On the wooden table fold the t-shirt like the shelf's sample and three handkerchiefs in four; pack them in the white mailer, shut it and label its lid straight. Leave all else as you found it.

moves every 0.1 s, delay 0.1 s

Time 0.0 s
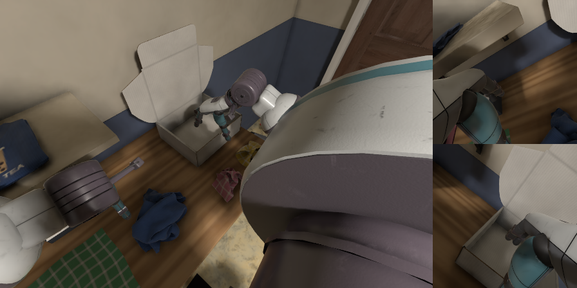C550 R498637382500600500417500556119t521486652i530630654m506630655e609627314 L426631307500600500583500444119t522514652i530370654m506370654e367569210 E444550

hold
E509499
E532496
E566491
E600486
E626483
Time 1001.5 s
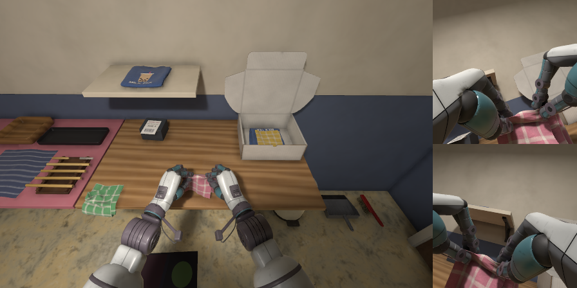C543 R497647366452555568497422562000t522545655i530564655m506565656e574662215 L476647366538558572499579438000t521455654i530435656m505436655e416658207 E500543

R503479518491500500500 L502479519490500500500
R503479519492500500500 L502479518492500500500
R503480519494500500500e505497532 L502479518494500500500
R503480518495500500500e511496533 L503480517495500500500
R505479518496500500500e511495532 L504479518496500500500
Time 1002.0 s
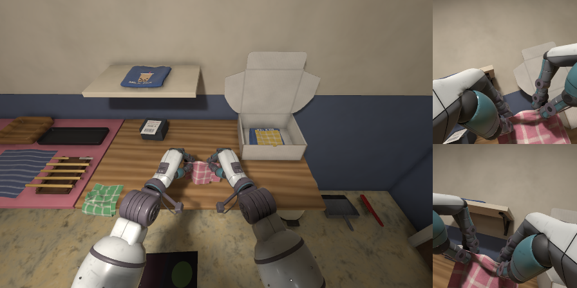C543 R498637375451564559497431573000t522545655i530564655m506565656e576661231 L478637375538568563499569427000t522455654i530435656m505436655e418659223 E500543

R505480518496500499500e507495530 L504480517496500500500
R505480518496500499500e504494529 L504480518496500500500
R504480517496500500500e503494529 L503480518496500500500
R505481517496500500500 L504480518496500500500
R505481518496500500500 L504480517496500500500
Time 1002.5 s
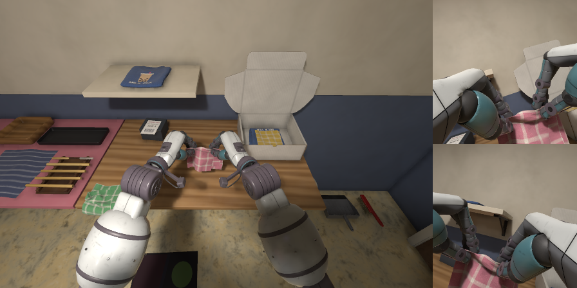C543 R501627384452569554497437577000t522545655i530564655m506565656e578658246 L480627384538572558498563422000t522455654i530435656m505436655e420658240 E500543

R505480518496500500500 L504480517496499500500
R504484514497500500500 L503484514497499500500
R503488509498500500500 L502488510498500500500
R501494504 L501494504
L500497501
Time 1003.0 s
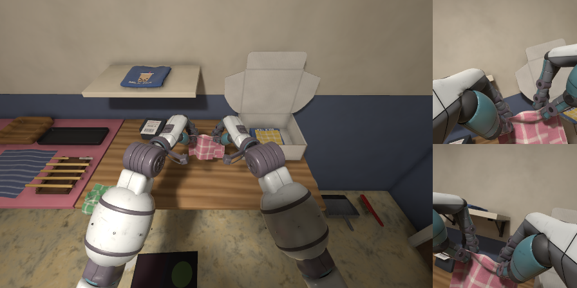C543 R502619391451572550497441581000t522545655i530564655m506565656e578654257 L481619391538575554499559419000t522455654i530435656m505436655e422656251 E500543

hold
hold
hold
hold
hold
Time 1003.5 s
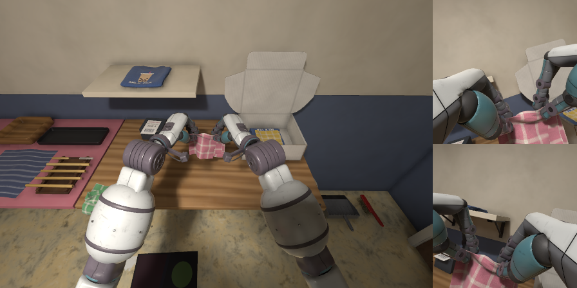C543 R502619391451572550497441581000t522545655i530564655m506565656e579654257 L482618391538575554499559419000t522455654i530435656m505436655e422656252 E500543

hold
hold
hold
hold
hold
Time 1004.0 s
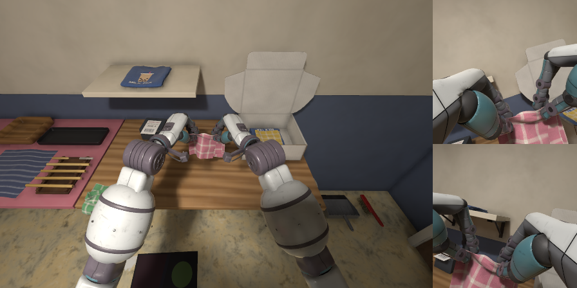C543 R502619391451572550497441581000t522545655i530564655m506565656e579654257 L482618391538575554499559419000t522455654i530435656m505436655e422656251 E500543

hold
B500498500
B500495500
B500490500
B500486500
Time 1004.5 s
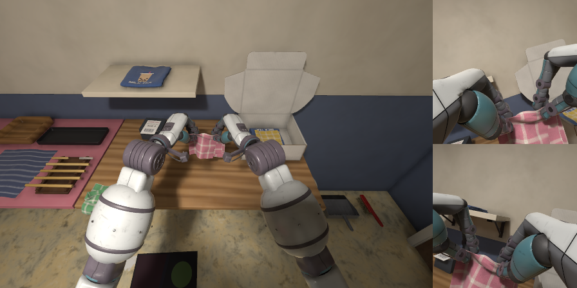C543 R503619391452572550497441581000t522545655i530564655m506565656e580654257 L482618391538575554499559419000t522455654i530435656m505436655e423656251 E500543

B500481501
B500478501
B500474501
B500471500
B500468501
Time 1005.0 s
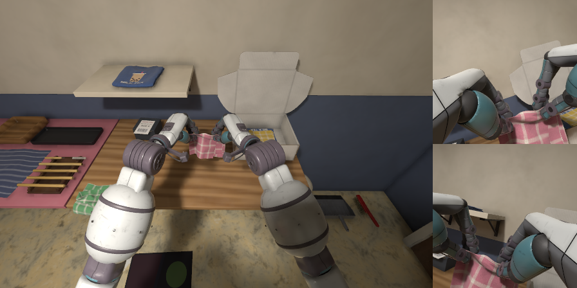C543 R502619391452572550497441581000t522545655i530564655m506565656e579654257 L482618391538575554499559419000t522455654i530435656m505436655e422656251 E500543

B500466501
B501464501
B501462501
L500500500 B500461501
B500460501
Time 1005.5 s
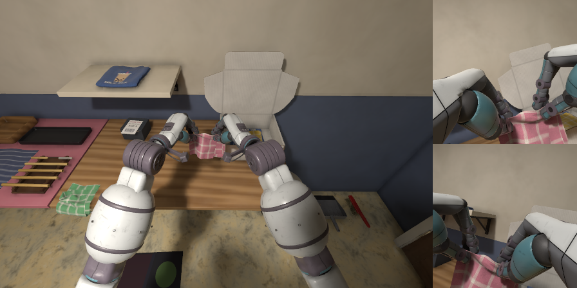C543 R502619391452572550497441581000t522545655i530564655m506565656e581654257 L482618391538575554499559419000t522455654i530435656m505436655e424656251 E500543

B500460501
B500461501
B500463501
B500464501
B500466501
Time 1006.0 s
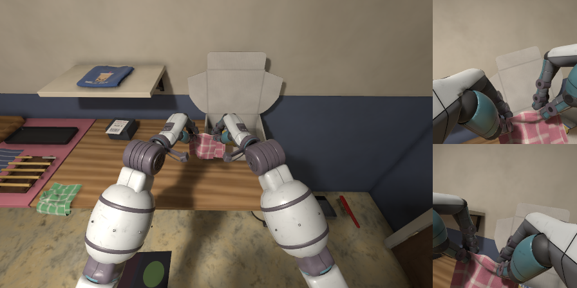C543 R502619391451571550497441581000t522545655i530564655m506565656e580654257 L481618391538575554499559419000t522455654i530435656m505436655e424656251 E500543

B500468501
B501471501
B501474500
B500478500
B500482500
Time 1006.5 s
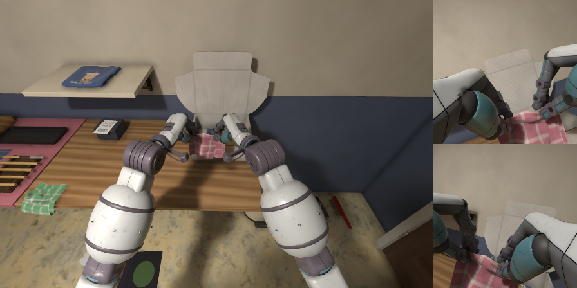C543 R502619391451571550497441581000t522545655i530564655m506565656e579654257 L481618391538575554499559419000t522455654i530435656m505436655e423656251 E500543

B500486501
B500490501
hold
hold
hold
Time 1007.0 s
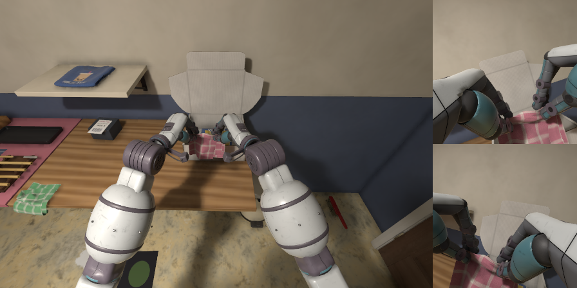C543 R502619391451571550497441581000t522545655i530564655m506565656e578654257 L481618391538575554499559419000t522455654i530435656m505436655e422656251 E500543

hold
hold
hold
hold
hold
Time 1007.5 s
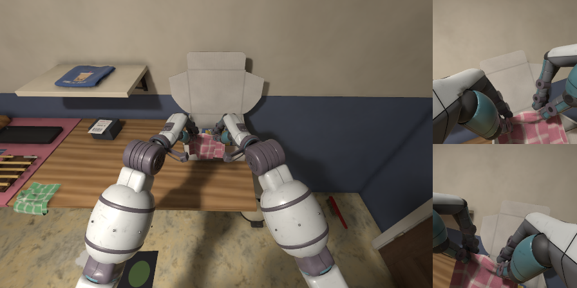C543 R502619391451571550497441581000t522545655i530564655m506565656e578654257 L481618391538575554499559419000t522455654i530435656m505436655e422656251 E500543

hold
hold
R501499505 L501499505
R501498510 L501498510
R502498516500501499500 L501498516
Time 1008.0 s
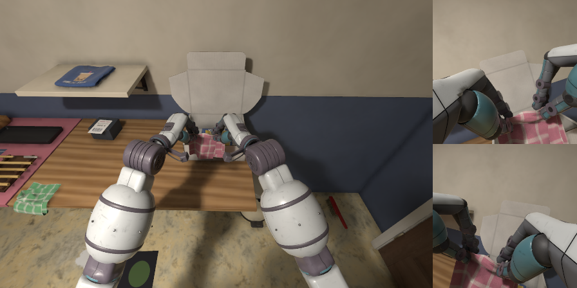C543 R503618393451571550497441581000t522545655i530564655m506565656e578654259 L482618393538575554499559419000t522455654i530435656m505436655e423655254 E500543

R502498521 L501498521
R502497523 L501497523
R503496523500501499500 L501496523500501500500
R503497522 L501497522
R503495522 L501497522
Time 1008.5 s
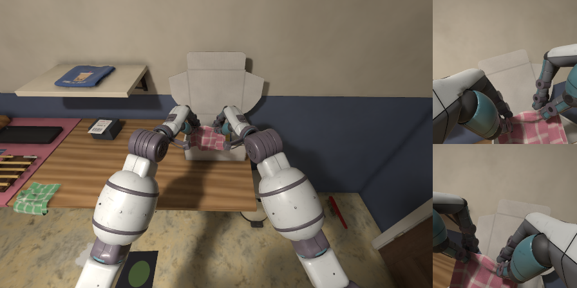C543 R503617402453572551497441581000t522545655i530564655m506565656e577651266 L483617402538575554498559419000t522455654i530435656m505436655e423652261 E500543

R503496522500501499500 L500496523500500499500
R503496522 L501496523
R503498522 L500497523
R503499523500501499500 L500498522
R503500523 L501500522
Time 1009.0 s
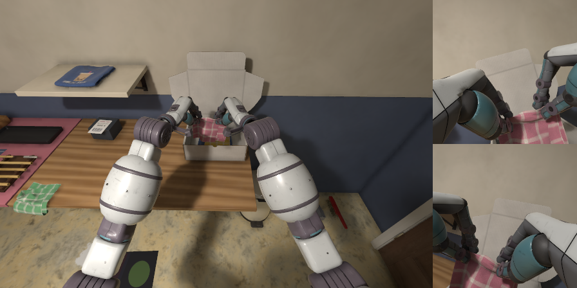C543 R505615415454573551497442581000t522545655i530564655m506565656e576646277 L483615415539575553498558419000t522455655i530435656m505437655e425648273 E500543

R503501523501501500500 L501501523501500500500
R504503522 L501503523
R503503522 L501502523e494489517
R503503523 L501502522e486486518
R503503523 L500502523501500500500e489486517
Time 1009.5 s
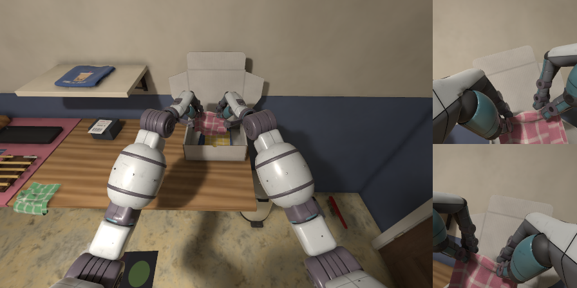C543 R506616427455573552498441581000t522545655i530564655m506565656e575642284 L485616427539575553498559419000t522455655i530435656m505437655e423642282 E500543

R503504523501500500500e508487516 L500503523
R504502523e509486516 L501503522
R505503523e506487516 L502503522
R504503522e506486516 L501503522501500500500
R502504522e506486516 L500503522
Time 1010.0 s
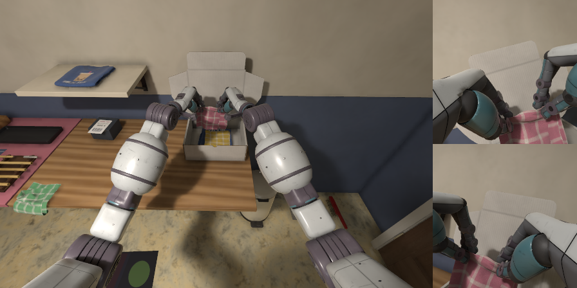C543 R507618439454572552498440580000t522545655i530564655m506565656e578635293 L486618439539575554497559420000t522455655i530435656m505437655e424636290 E500543

R502505522501500499500 L500504522
R503508521502500499500 L500507521501500500500
R503510520 L500510520502500500500
R502512519502501500500 L500511519503499500500
R502512519503501500500 L499512519503499500500
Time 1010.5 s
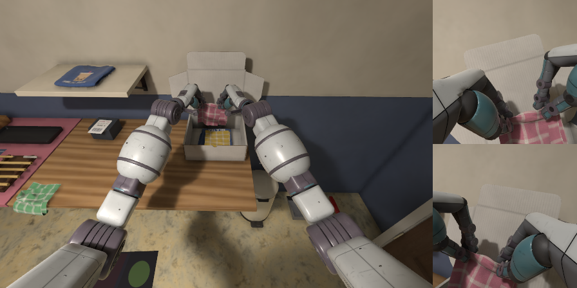C543 R507621450455571553497439579000t522545655i530564655m506565656e577629300 L486621450539574555497561421000t522455655i530435656m505437655e427632297 E500543

R501513519503500500500 L498512519503500500500
R501513519503500500500 L498513519503500500500
R501513519 L498514519
R501515519502500500500 L499513519502500500500
R501514518503500500500 L499513517503500500500
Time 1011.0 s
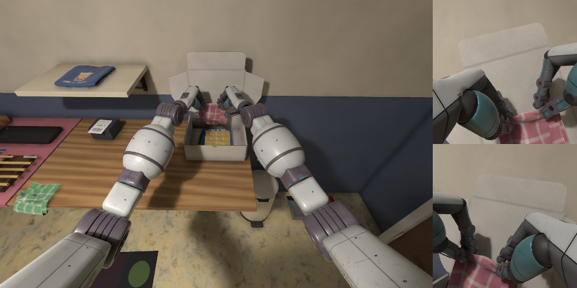C543 R507628460455569557498436577000t522545655i530564655m506565656e575624305 L486628460539571558498564423000t522455655i530435656m505437655e428627302 E500543

R502516515 L500515515
R502519511 L499519511
R502520506 L499519507
R501519499499500500500 L499519499499500500500
R501517493497500499500 L499517492497500500500
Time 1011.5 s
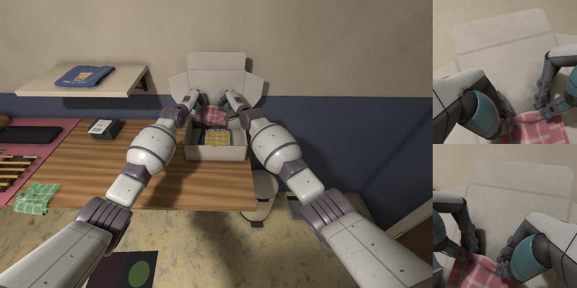C543 R508636466454568558498434575000t522545655i530564655m506565656e574620309 L486636466539570560498566425000t522455655i530435656m505437655e429624305 E500543

R501514487495500499500 L498514486495500500500
R501512482493501500500 L499512482493500500500
R501513480493501500500 L499512481493500500500
R501513481493500500500 L498512481493500500500
R501513482493500500500 L499512481492500500500
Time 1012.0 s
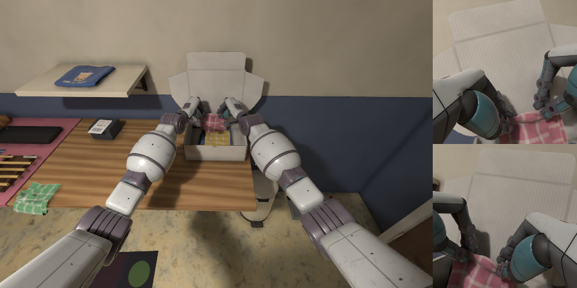C543 R507644458455573551498442581000t522545655i530564655m506565655e574627303 L486644459539575553498558419000t522455655i530435656m505437655e429629300 E500543

R501513482492500500500 L499513482492500500500
R501515482492500499500 L499514482492500500500
R501514483492500500500 L499515483492500500500
R501515483491500500500 L499515483492500500500
R501515484491500500500 L499515483491500500500
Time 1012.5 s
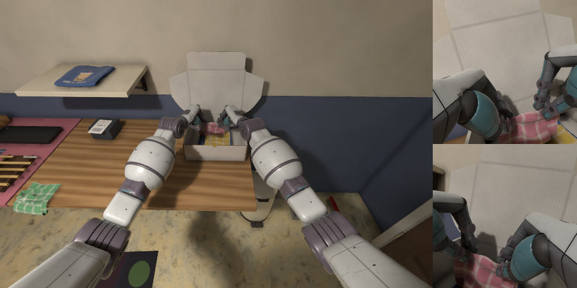C543 R508651449455579541499454589000t522545655i530564655m506565655e576631297 L486651449539582542498547412000t522455655i530435656m505437655e428634295 E500543

R501515484492500500500 L498515483491500500500
R500516483492499499500 L498515483492500500500
R500514482492499499500 L498515483492500500500
R501513483493500500500e507503494 L499513483492500500500
R501512486494500500500 L499511486494500500500
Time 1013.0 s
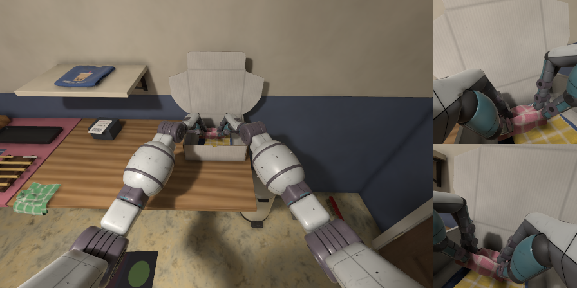C543 R507658440455584529498466594000t522545655i530564655m506565655e578634294 L486659440539587530498534406000t522455655i530435656m505437655e427636291 E500543

R501509490495500500500 L499508489495500500500
R501505494 L499505494
hold
hold
hold
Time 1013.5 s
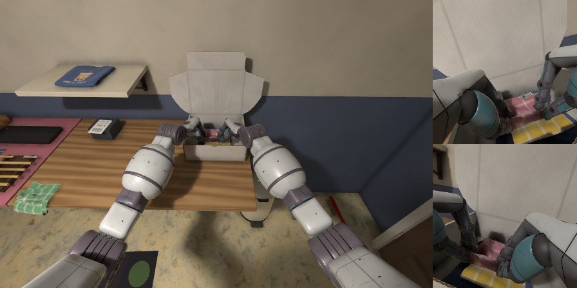C543 R507662436455586525498472596000t522545655i530564655m506565655e579635293 L486662436539588525498528404000t522454655i530434656m505437655e426637290 E500543

L499499499i499513495
R501499500t501514495i499494497m500498497 Lt500487495i499507497m501501498
Rt500502498i500508501m500507499 L499498499t499500498i500492501m501491499
R501498500t500493498i500512499m500514499 Lt499508499i500490499m500486500
R501498500t499490499i500517500m500513500 L499498499t499510500i500486499m500485500
Rt499489500i500511499 L500498499t499510500m500490500
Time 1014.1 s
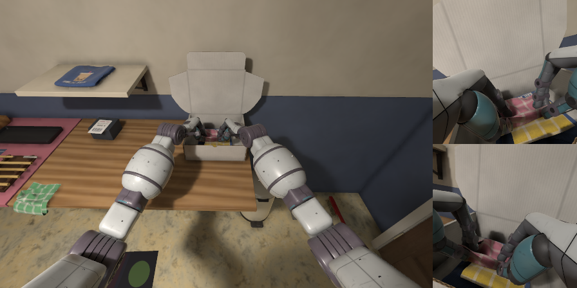C543 R508661436455586524498472596009t522544653i530572655m506574654e579635293 L486661436539589525498528404009t522457653i530428655m506427654e426637290 E500543

R500499500t500495500i500504499 Lt500504500i500495500m500496500
R500499500i500499499
R500496497 L500497497501500501500
R499492495501500500500 L500493495502500501500
R500489493502500500500 L500489493
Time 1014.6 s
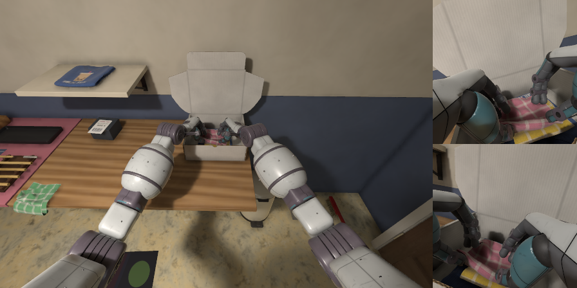C543 R508660435455586525498472596023t522536653i530580654m505580655e580635292 L486660435539589526498529404023t522463653i530420655m506420655e425638288 E500543

R500488492503500499500 L500488492502501500500
R500488492 L501487492502501500500
R499488493502500500500 L500487492502500500500
R500486493502500500500 L500486493502500500500
R500487492502500500500 L500487493502500500500
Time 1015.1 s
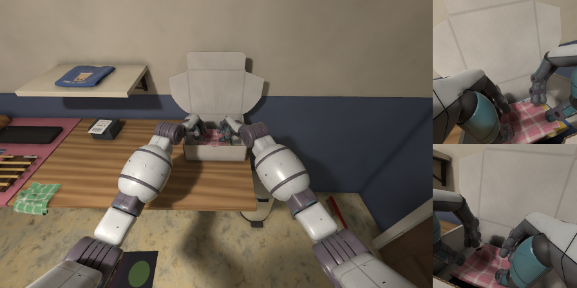C543 R508653432455585529498467594023t522536653i530580654m505580655e581637289 L486653431539588529497532405023t522463653i530420655m506420655e423640285 E500543

R500487492502500500500 L500487492503500500500
R500487492502500500500 L500487492
R500486492503499500500 L500487492502500500500
R500487492 L500487492502500500500
R500488492502500501500 L500488491502500500500
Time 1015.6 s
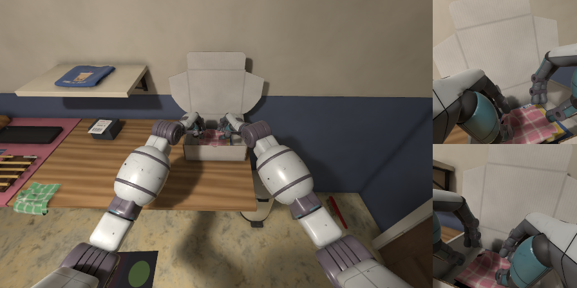C543 R508646427456584532498463593023t522536653i530580654m505580655e584638286 L486646427539586533497537407023t522463653i530420655m506420655e422641282 E500543

R499487492502500501500 L500487492502500500500
R499487492502500500500 L500486492502500500500
R500487492 L501486492502500500500
R500488492502500500500 L500488492502500500500
R500487491503500500500 L500488491502500500500
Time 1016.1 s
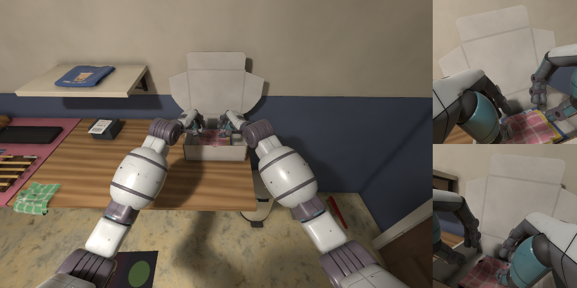C543 R508639423455582535498460592023t522536653i530580654m505580655e585640283 L486639423538585536497540408023t522463653i530420655m506420655e421643280 E500543

R500488484505499501500 L498489484505501500500
R501489478508499501500 L497489478508501500500
R501491474510499502500 L496490474510500500500
R500490475510499502500 L497490475510500499500
R500495484506499501500 L498495484506500500500
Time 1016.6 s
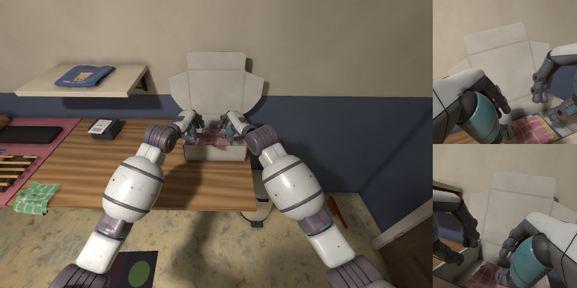C543 R508633414453576544498449586023t522536653i530580654m505580655e588646272 L485633414539580546497551414023t522463653i530420655m506420655e417648268 E500543

L499499495502500500500
hold
hold
R500500500
hold
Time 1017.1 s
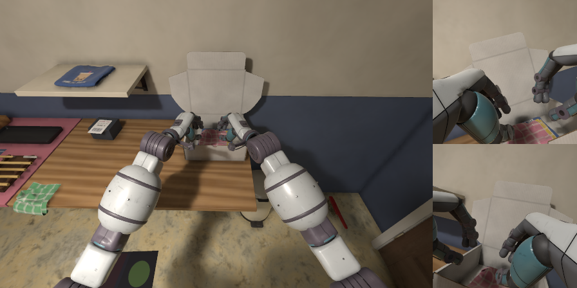C543 R508633411453575547498446584023t522536653i530580654m505580655e588646270 L484632411539578549497554416023t522463653i530420655m506420655e417649266 E500543

R500498499 L500499499
R500499499 L499500499
hold
L500500500
hold
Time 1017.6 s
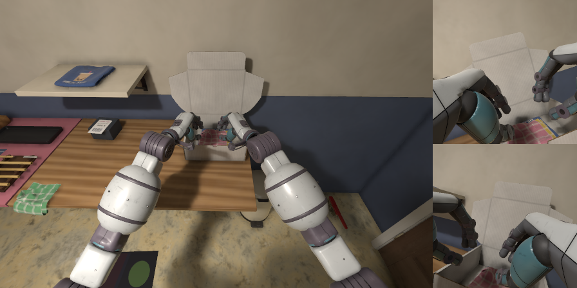C543 R508632411453575547498446584023t522536653i530580654m505580655e588646270 L484632411539578549497554416023t522463653i530420655m506420655e417649266 E500543

hold
R499501491503500500500 L499502491503500500500
R497503481506500500500 L498504481506500500500
R495506469509500501500 L496506469508500500500
R494505461511500501500 L496505461511500500500
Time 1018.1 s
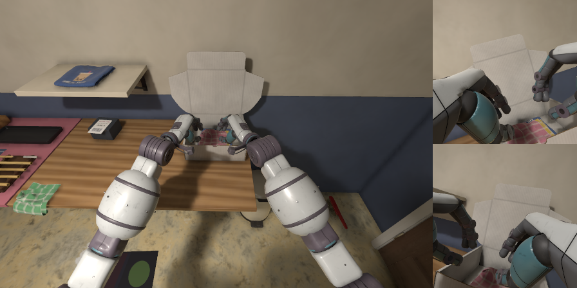C543 R507633406453572551497441581023t522536653i530580654m505580655e588650261 L484633406539575553497558419023t522463653i530420655m506420655e416652257 E500543

R494508457512500500500 L495508458512500500500
R493510457512500500500 L495510458512500500500
R493511459512500501500 L494511459512500500500
R493513459512500500500 L495513459512500500500
R492514459512500500500 L494514459511500500500
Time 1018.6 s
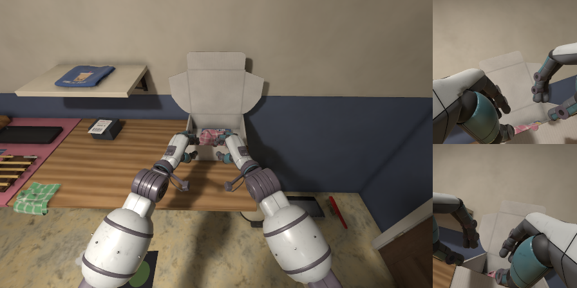C543 R504637385452560565498426567023t522536653i530580654m505580655e583659234 L481637385539563568498574433023t522463653i530420655m506420655e415658228 E500543

R492515459511500500500 L493515460511501500500
R491516460511500501500 L492516460511501500500
R491516462511500501500 L492516462511500500500
R493513469509500500500 L494514469509500500500
R496509478506500500500 L497510478507500500500
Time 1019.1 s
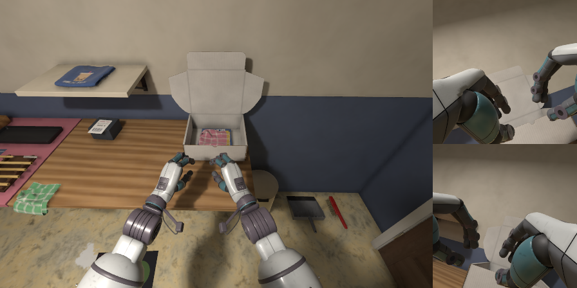C543 R500644365453545575498414551023t522536653i530580654m505580655e575661209 L477644365539548579498586449023t522463653i530420655m506420655e414657203 E500543

R498505489503500500500 L499505489
hold
hold
hold
hold
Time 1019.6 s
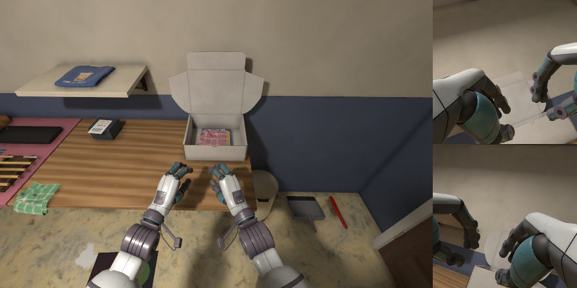C543 R499645361453542577498412547023t522536653i530580654m505580655e573661205 L476645361539545581498588453023t522463653i530420655m506420655e414656199 E500543

hold
R500501500
hold
R500501501
hold
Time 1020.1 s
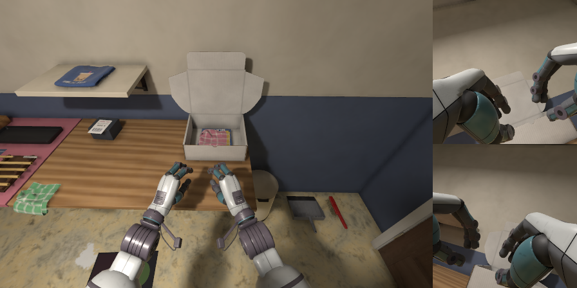C543 R499645361453542577498412547023t522536653i530580654m505580655e573661205 L476645361539545581498588452023t522463653i530420655m506420655e414656199 E500543

hold
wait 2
B500502500
B500504500
L499501500 B500506500
B500508500
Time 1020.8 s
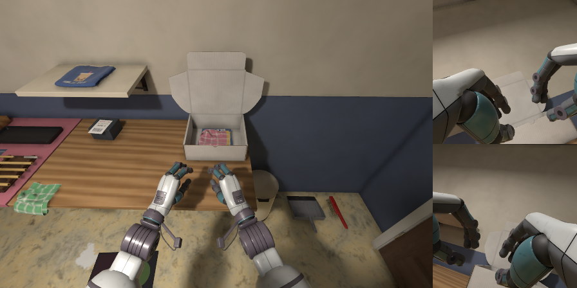C543 R499646361453542577498412547023t522536653i530580654m505580655e573661205 L476645361539545581498588452023t522463653i530420655m506420655e414656199 E500543

B500511500
B500513500
B500515501
B500517501
B500519500
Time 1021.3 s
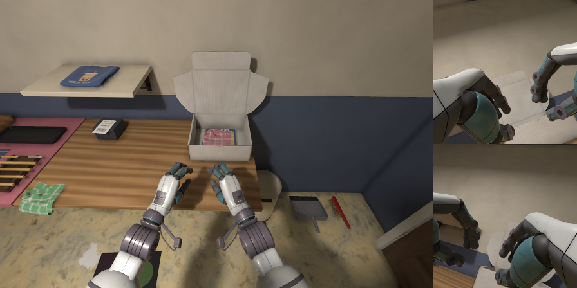C543 R499646361453542577498412547023t522536653i530580654m505580655e572661205 L476645361539545581498588452023t522463653i530420655m506420655e413656199 E500543

B500520500
B500522501
B500524501
B500526500
B500528500
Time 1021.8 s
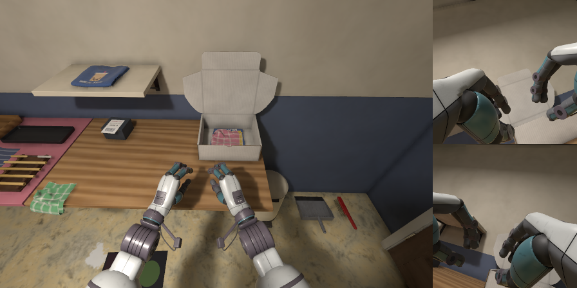C543 R499646361453542577498412547023t522536653i530580654m505580655e572661205 L476645361539545581498588452023t522463653i530420655m506420655e413656199 E500543

B500529501
B500531501
B500532501
B500534501
B500535501
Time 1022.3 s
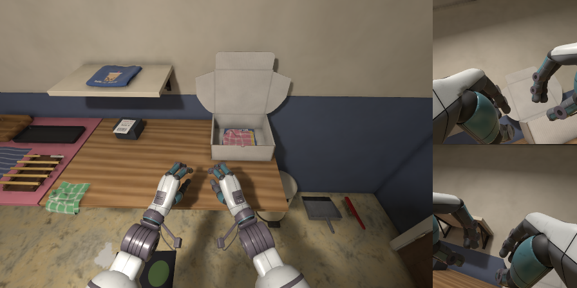C543 R499646361453542577498412547023t522536653i530580654m505580655e571661205 L476645361539545581498588452023t522463653i530420655m506420655e412656199 E500543

B500536501
B500537500
B500538500
B500539501
B500540501
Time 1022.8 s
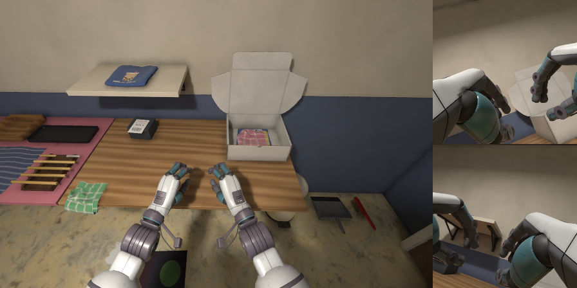C543 R499646361453542577498412547023t522536653i530580654m505580655e571661205 L476645361539545581498588452023t522463653i530420655m506420655e412656199 E500543

B500541501
B500541501
B500541501
B500542501
B500542501
